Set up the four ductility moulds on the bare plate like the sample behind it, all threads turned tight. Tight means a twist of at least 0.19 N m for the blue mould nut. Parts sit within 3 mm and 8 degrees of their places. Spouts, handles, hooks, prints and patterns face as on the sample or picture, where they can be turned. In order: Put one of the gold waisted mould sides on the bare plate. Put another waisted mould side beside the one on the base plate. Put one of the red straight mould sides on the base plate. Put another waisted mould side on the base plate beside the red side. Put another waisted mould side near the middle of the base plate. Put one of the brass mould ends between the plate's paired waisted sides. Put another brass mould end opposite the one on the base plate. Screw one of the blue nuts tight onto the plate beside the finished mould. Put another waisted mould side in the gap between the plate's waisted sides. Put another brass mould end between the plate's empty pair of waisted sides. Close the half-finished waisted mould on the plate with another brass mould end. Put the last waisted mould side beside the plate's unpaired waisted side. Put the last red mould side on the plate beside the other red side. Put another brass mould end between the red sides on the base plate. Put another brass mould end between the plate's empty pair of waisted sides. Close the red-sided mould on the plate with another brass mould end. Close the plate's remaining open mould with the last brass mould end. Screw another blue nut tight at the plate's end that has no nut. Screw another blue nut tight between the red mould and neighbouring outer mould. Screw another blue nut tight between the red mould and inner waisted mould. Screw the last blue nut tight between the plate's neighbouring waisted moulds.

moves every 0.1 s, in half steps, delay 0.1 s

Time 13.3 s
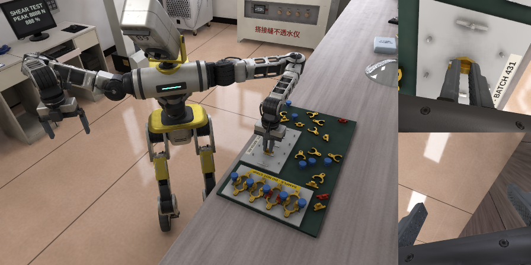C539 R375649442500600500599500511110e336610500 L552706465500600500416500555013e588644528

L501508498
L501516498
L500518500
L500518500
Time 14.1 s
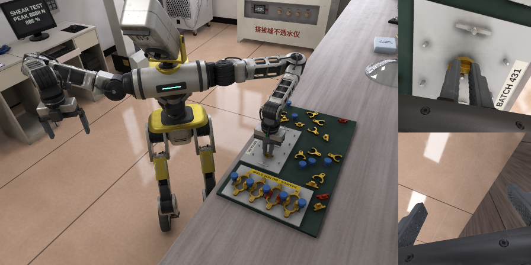C539 R375649441500600500599500511110e336610500 L552712465500600500416500555013e588644527

L502500501
hold
L502502501501500498513
hold
hold
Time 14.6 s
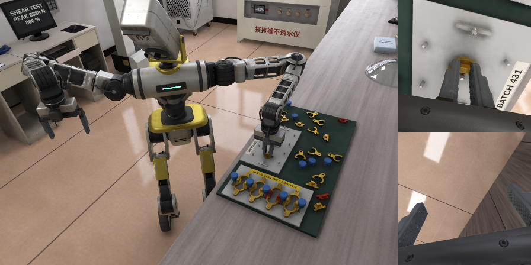C539 R375649441500600500599500511110e336610500 L552712465500600500416500555026e588644527

hold
L500496500
L500482500
L502470496500498500500
L511476474500490500500
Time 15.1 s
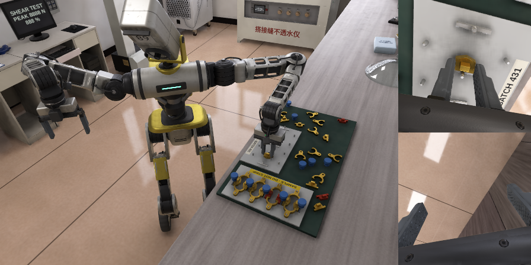C539 R375649442500600500599500511110e336610500 L552710465500600500416500555026e588644527

L525486448500480500500
L540490417500468500500
L550492393500458500500
L555492384500454500500
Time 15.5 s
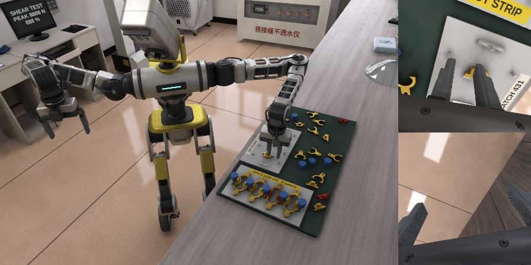C539 R375649442500600500599500511110e336610500 L558706454500600500409500542026e588642519

L557492383500454500500e485482408
L557490383498454499500e478478405
L556490382498454499500e471486405
L554494390498456499500e464498402
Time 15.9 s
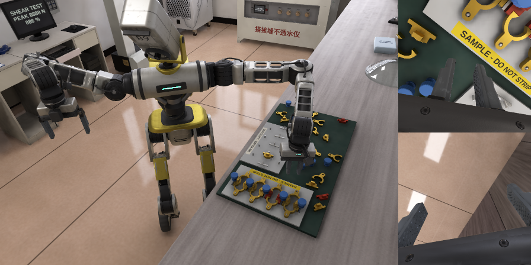C539 R375649442500600500599500511110e336610500 L570704428499600501400499507026e585638498

L550500397499460497500e455502406
L541502415499468497500e453502418
L530502439498476499500
L521512464498486499500
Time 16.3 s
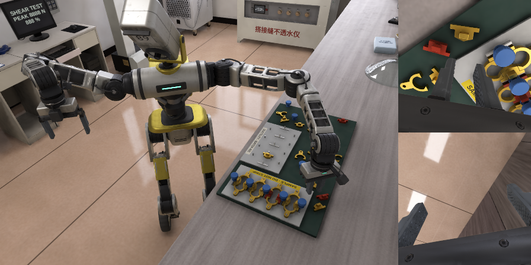C539 R375649441500600500599500511110e336610500 L581704406499600501403500477026e576638477

L511530483499494497500
L503528495
hold
hold
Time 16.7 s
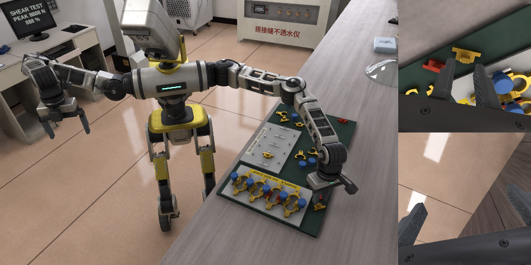C539 R375649441500600500599500511110e336610500 L583708401500600500404500471026e572641471

L501516498
L502530496
L501528498
L500518500
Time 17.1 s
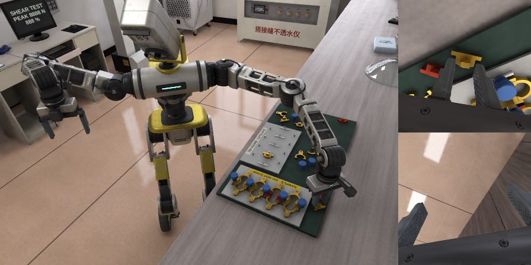C539 R375649442500600500599500511110e336610500 L584712401500600500404500471026e571643470

hold
L500502500
hold
hold
L500500500500500500474
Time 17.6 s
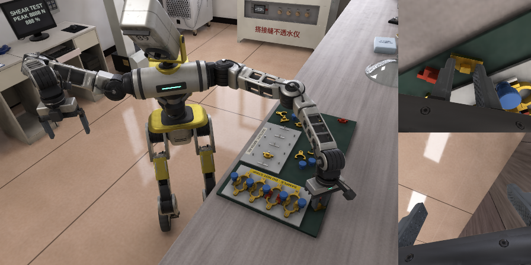C539 R375649442500600500599500511110e336610500 L584714401500600500404500471026e571644470

hold
hold
hold
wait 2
L500486500
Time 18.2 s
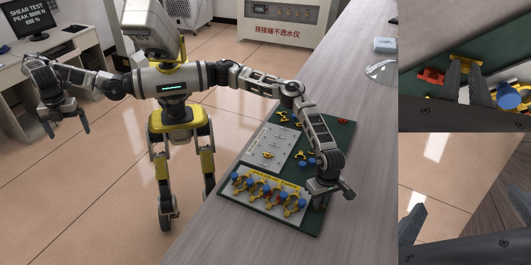C539 R375649442500600500599500511110e336610500 L584714401500600500404500471013e571644470

L500460500
L492442511500506500500
L479440534500514500500
L466454559500524500500
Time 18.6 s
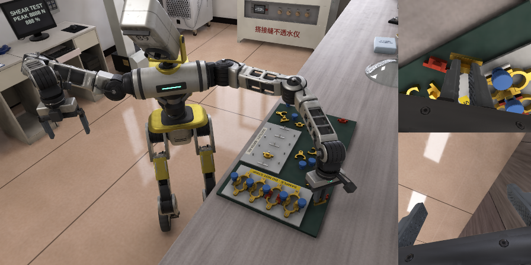C539 R375649441500600500599500511110e336610500 L582705403501600500403501474013e573640472

L452478581501534503500
L440498595501542503500
L437506602502544501500
L435508606502546501500
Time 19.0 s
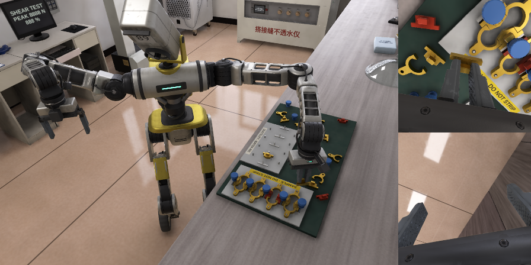C539 R375649441500600500599500511110e336610500 L571701421500600499400500501013e583637490

L435508606502546501500
L435510606502546501500
L435510606502546501500
L440510595502542501500
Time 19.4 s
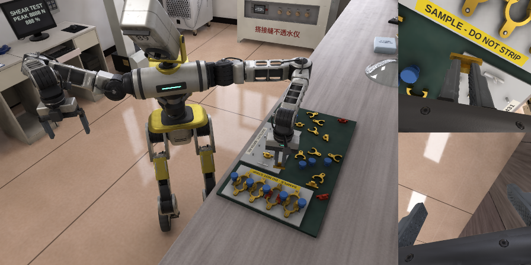C539 R375649442500600500599500511110e336610500 L557703444501600499406501535013e588640507

L456510570502532501500
L474512545502520501500
L486514522502510501500
L494512508
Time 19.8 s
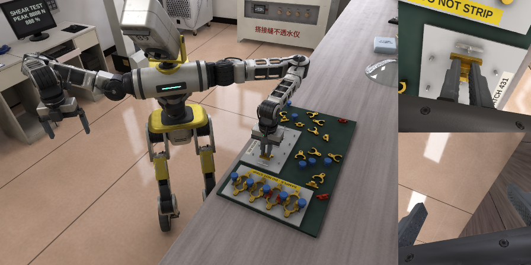C539 R375649442500600500599500511110e336610500 L548705458500600500416501554013e588642517

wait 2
L500500500
hold
L500504500
L500510500
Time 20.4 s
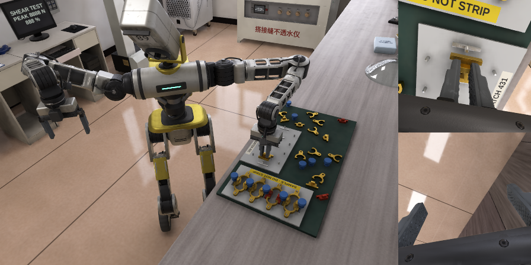C539 R375649442500600500599500511110e336610500 L548706459500600500416500555013e588642518

L501516498
L501518498
L500518500
L500516500
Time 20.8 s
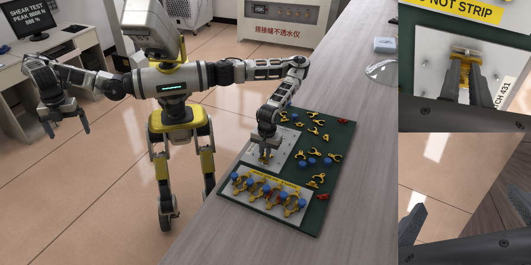C539 R375649441500600500599500511110e336610500 L548710458500600500416500555013e588642517

L501510498
L500504500
hold
hold
L500500500
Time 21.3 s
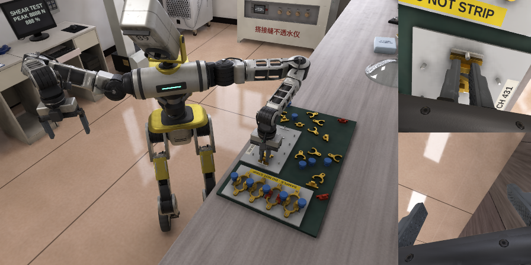C539 R375649442500600500599500511110e336610500 L548712458500600500416500555013e588643516

L500500500500500500513
hold
hold
hold
L500494500
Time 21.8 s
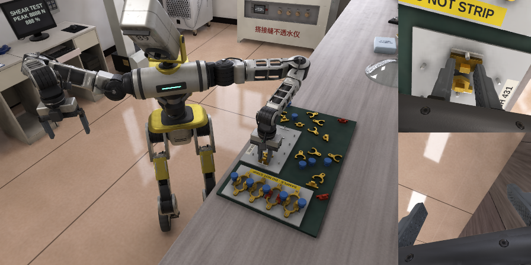C539 R375649442500600500599500511110e336610500 L548712458500600500416500555026e588643516

L500480500
L506472492500496500500
L522482475500490500500
L541496454500482500500
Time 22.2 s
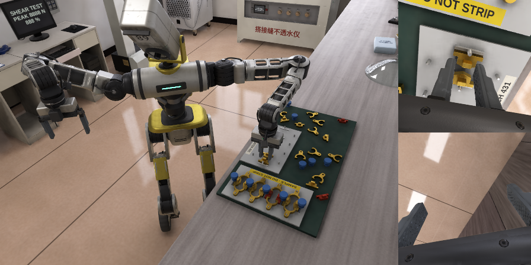C539 R375649442500600500599500511110e336610500 L549708457500600500415500553026e588642517

L562500431500472500500
Re501500498 L574502417500464500500e496486452
L578502412500462500500
L579500411498462499500
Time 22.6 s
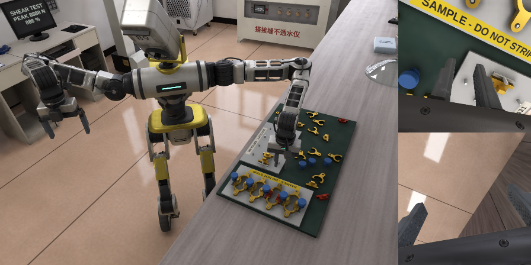C539 R375649442500600500599500511110e336610500 L563708441500600501405500532026e588641510

L578502412498462499500
L578502412499462497500
L578500412501464498500
L572500420500466500500
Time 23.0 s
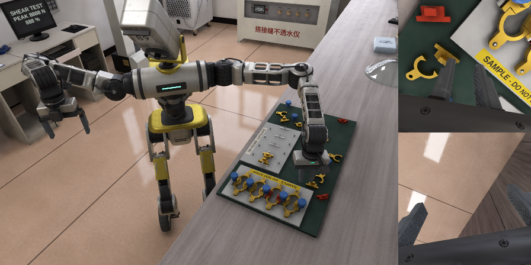C539 R375649442500600500599500511110e336610500 L581708422500600501400500503026e585639495

L554502441498474499500
L534502461498484499500
L515502481
hold
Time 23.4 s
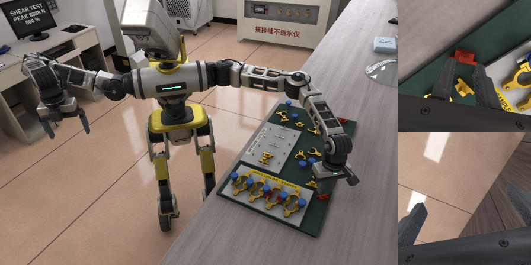C539 R375649442500600500599500511110e336610500 L591708410499600500401499486026e578641481

hold
L501516498
L501530498
L501528498
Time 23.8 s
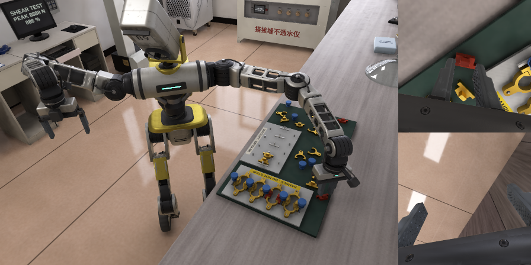C539 R375649442500600500599500511110e336610500 L591711410500600500401500487026e578642479

L501518498
hold
hold
L500500500
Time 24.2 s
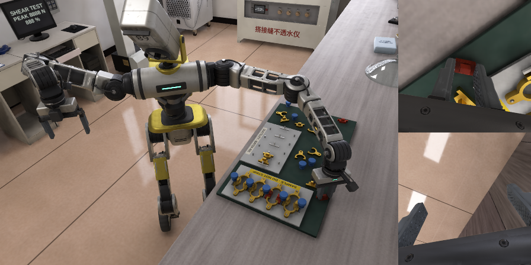C539 R375649442500600500599500511110e336610500 L591714410500600500401500487026e577643478

hold
L500500500500500500474
hold
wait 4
L500496500
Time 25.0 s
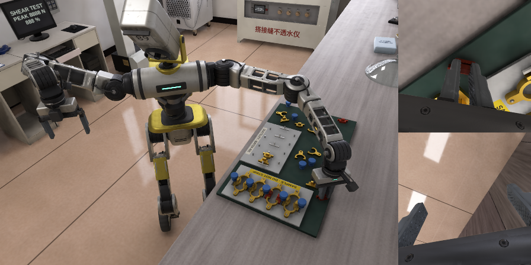C539 R375649442500600500599500511110e336610500 L591714410500600500401500487013e577643478

L500472500
L499450506500502500500e507472513
L492460528500508500500
L484482555500514500500
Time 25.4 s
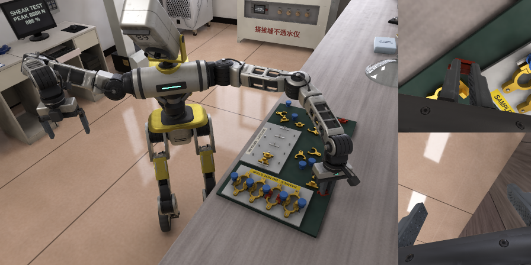C539 R375649441500600500599500511110e336609500 L591707411500600500401500488013e578640480

L478494588500520500500
L471492614500528500500
L467496625502532501500
L467500625502532501500
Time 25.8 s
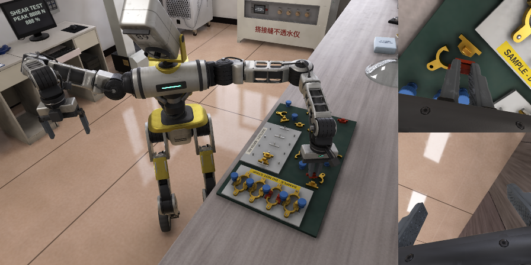C539 R375649442500600500599500511110e336609500 L586705432501600499400501506013e586639500

L468500624502530501500
L467500625502530501500e493528623
L466500627502532501500e481536621
L467500625502532501500e469534626
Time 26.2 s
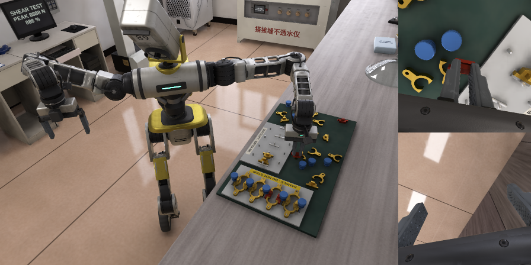C539 R375649441500600500599500511110e336610500 L578705460501600499404501529013e588643528

L467500625502532501500e454530625
L469502622502530501500
L477502594502522501500
L485502562504516502500
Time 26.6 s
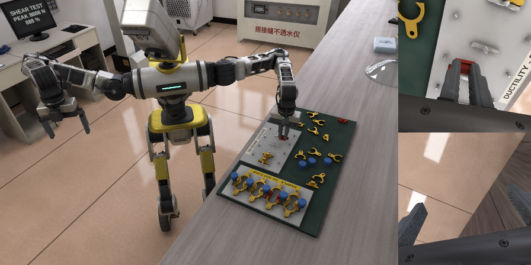C539 R375649442500600500599500511110e336610500 L571705486501600499413501550013e578650556

L492504532
L498506512502504501500
L500506504500502500500
hold
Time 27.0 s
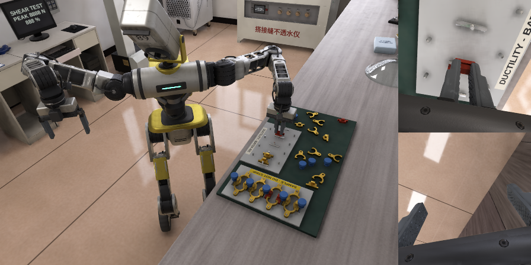C539 R375649442500600500599500511110e336610500 L570706492500600500416500555013e572650564

hold
hold
L501508498504500497500e506504492
L502518496507500495500
L502520496
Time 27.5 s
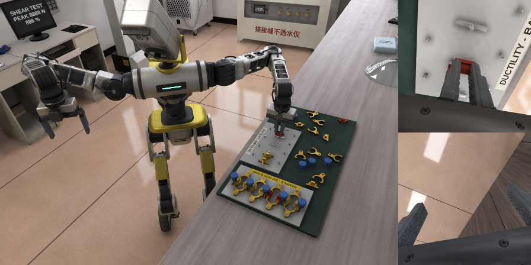C539 R375649442500600500599500511110e336610500 L570707492501600501416500555013e572650564

L500518500501500498500
L499516502
L500514500
hold
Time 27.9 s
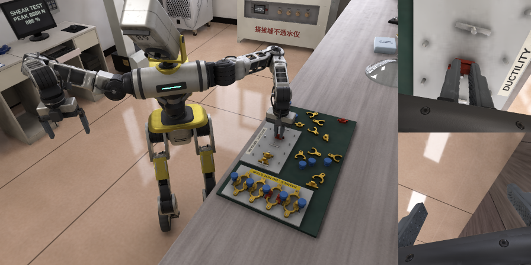C539 R375649442500600500599500511110e336610500 L570711492503600503416500555013e574649562

hold
hold
L500502500500500500512
hold
hold
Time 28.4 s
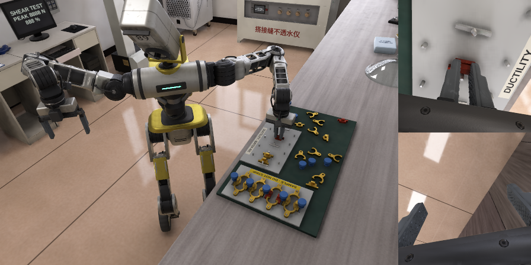C539 R375649442500600500599500511110e336610500 L570712492502600503416500555024e574649562

hold
L500486500
L500462500
L500448500e497506501
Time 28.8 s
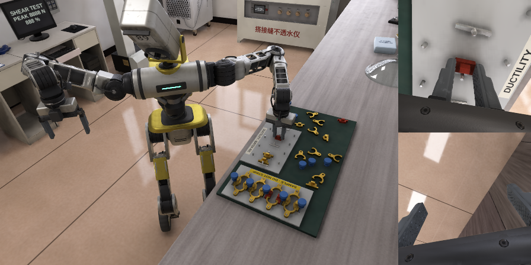C539 R375649442500600500599500511110e336610500 L570711492502600503416500555025e574649562

L500444500e499508497
L500456500e501504498
Le501502498
L500498500
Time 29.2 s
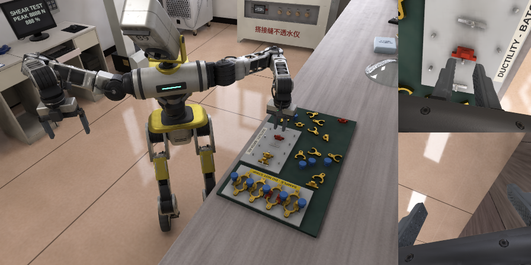C539 R375649442500600500599500511110e336610500 L570700492502600503417500555025e573650562

hold
hold
B500500504
B500500516
B500500532
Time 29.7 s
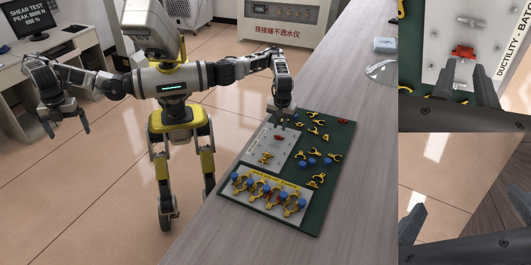C539 R376649441500600500599500511110e336610500 L570700492503600503416500555025e573650562

R501500498 L501500503 B500500546
B500500557
R503500499 B500500564
B500500566
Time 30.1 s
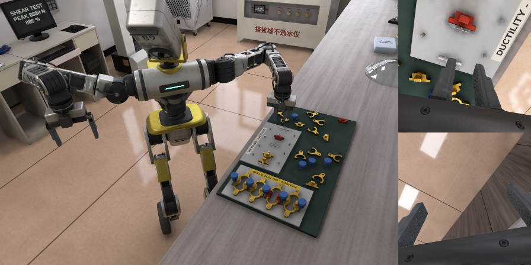C539 R387649431500600500597500524110e341609484 L573700508502600503410500543025e567650578

B500500563
B500500556
B500500545
B500500530
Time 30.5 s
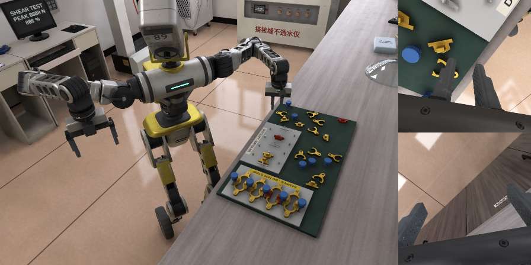C539 R407649419500600500590500543110e351609462 L574700530501600504403500525025e555650598

R497500501 B500500514
L501500498
R497500501
hold
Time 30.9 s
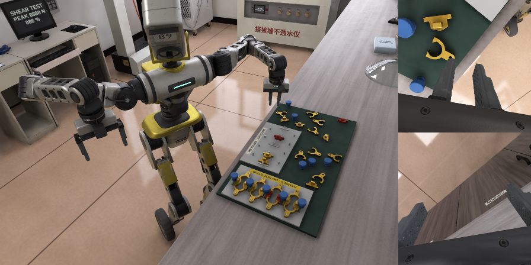C539 R413649417500600500588500548110e355609456 L574700537501600504402500519025e550650603

L500500500
hold
hold
L510508490498490499500
L523518478497478501500
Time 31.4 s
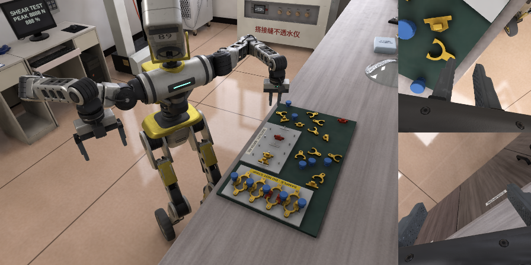C539 R413649417500600500588500548110e354610456 L574700537501600504402500518025e551650603

L536526467497466501500
L544528460496460500500
L538528463496466500500
L525528475496476500500
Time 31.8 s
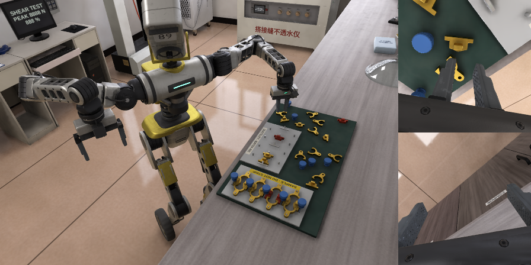C539 R413649417500600500588500548110e354610456 L582705529500600501400500492025e558649598

L513516489498488499500e509506491
L504504497
hold
L500500500500500500500
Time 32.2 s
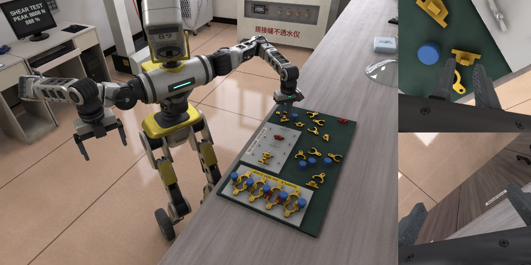C539 R413649417500600500588500548110e354610456 L585708527500600500401500484025e562649595

L500502500
L500516500
L499528497
L501526498
L500518500
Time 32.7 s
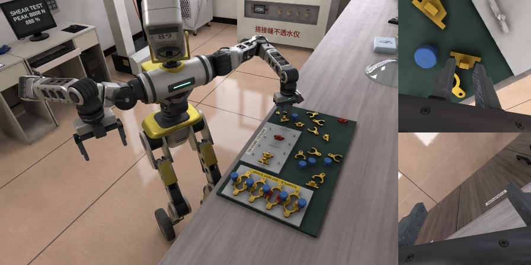C539 R413649417500600500588500548110e354610456 L584712526500600500401500484025e562649595

L500510500
hold
hold
hold
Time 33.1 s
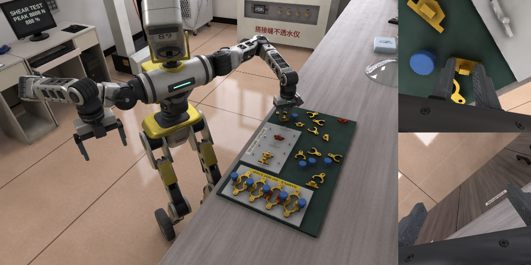C539 R413649417500600500588500548110e354610456 L585714526500600500401500484025e563648594

L499500502500500500475
hold
L500500500
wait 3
L500488500
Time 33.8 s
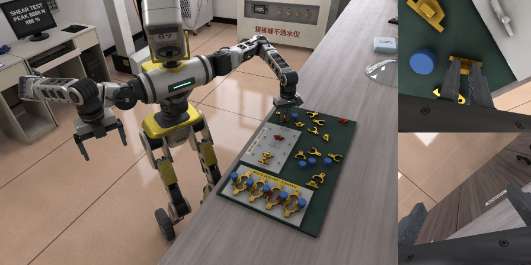C539 R413649417500600500588500548110e354610456 L585714527500600500401500484013e563648594

L500466500
L497456489500508500500
L490464472500520500500
L482476449500536500500
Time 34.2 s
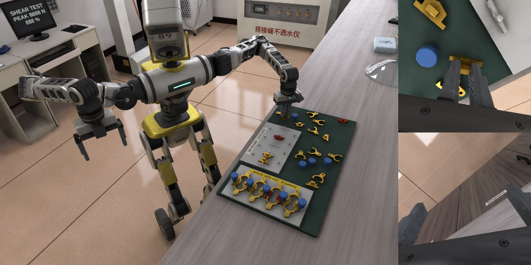C539 R413649417500600500588500548110e354610456 L584708526500600500401500487013e563648594

L472488429500554500500
L467494417500562500500
L467498412499564502500
L473498427499556502500
